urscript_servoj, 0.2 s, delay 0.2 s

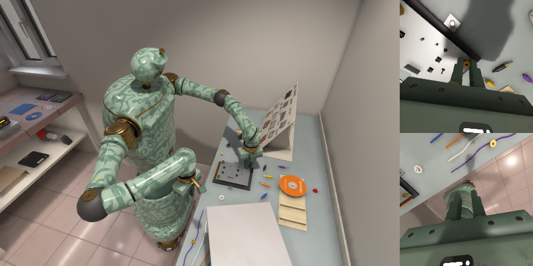R joints 107 73 -94 129 -123 110 38, 388 -310 134, -1 0 -100, -31 -95 0, 21. L joints 92 2 -92 56 115 -99 25, 586 0 38, 1 -1 -100, 87 49 1, 14. Torso joints 269. Base. Camera 617 -753 857, -27 73 -63, 95 31 -5
servoj([1.8617, 1.2759, -1.6374, 2.2527, -2.1389, 1.9252, 0.6685]) # right
rq_move(207) # right
servoj([1.6124, 0.0290, -1.6117, 0.9826, 2.0011, -1.7248, 0.4311]) # left
rq_move(223) # left
set_torso([0.269])
set_base([0.000, 0.000, 0.0000])

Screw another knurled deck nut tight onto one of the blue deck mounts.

servoj([1.8614, 1.2755, -1.6374, 2.2543, -2.1394, 1.9253, 0.6702]) # right
servoj([1.5580, 0.0281, -1.5121, 0.9737, 1.9492, -1.8049, -0.4688]) # left
rq_move(236) # left
set_base([0.000, 0.000, 0.0002])
